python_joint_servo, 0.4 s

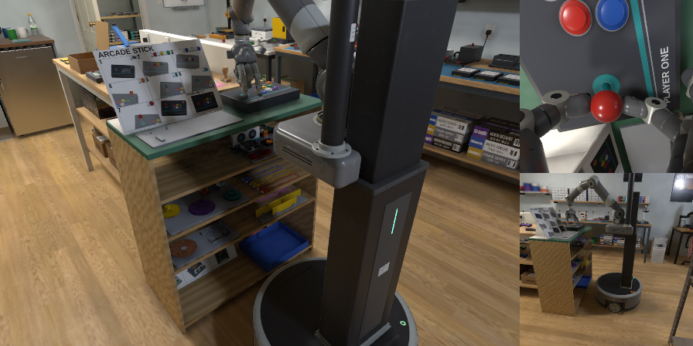R joints -24 38 -43 91 8 73 146, 645 -59 961, 0 0 -100, -98 21 0, 29, tips 0 -27 157, 30 94 176, 0 25 159, -30 95 176. Torso joints 718. Base. Camera -544 697 1335, 72 -50 -49, -58 -82 -2
arm.servo_j([-0.420, 0.664, -0.742, 1.585, 0.131, 1.282, 2.547])
arm.gripper.move(0.029)
arm.move_thumb(0.000, -0.027, 0.157)
arm.move_index(0.030, 0.094, 0.176)
arm.move_middle(0.000, 0.025, 0.159)
arm.move_ring(-0.030, 0.095, 0.176)
torso.move(0.718)
base.move(0.000, 0.000, 0.000)

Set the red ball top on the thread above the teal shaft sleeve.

arm.servo_j([-0.424, 0.666, -0.748, 1.586, 0.136, 1.284, 2.571])
arm.gripper.move(0.014)
arm.move_thumb(0.000, -0.024, 0.156)
arm.move_index(0.030, 0.095, 0.176)
arm.move_middle(0.000, 0.019, 0.157)
